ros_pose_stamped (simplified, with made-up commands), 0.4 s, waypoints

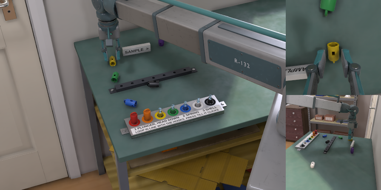R 746 -359 37, 0 0 -100, 87 49 0, 29. Base. Camera 82 825 1059, 31 -67 -67, -92 -38 -5
pose: {position: {x: 0.7459, y: -0.3591, z: 0.0367}, orientation: {x: 0.505, y: 0.863, z: 0.000, w: 0.000}}
gripper: {position: 0.0288}
base: {forward: 0.0000, left: 0.0000, turn_left: 0.000}

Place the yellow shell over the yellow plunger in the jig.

pose: {position: {x: 0.7467, y: -0.3589, z: 0.0180}, orientation: {x: 0.505, y: 0.863, z: 0.000, w: 0.000}}
base: {forward: -0.0001, left: -0.0001, turn_left: 0.000}
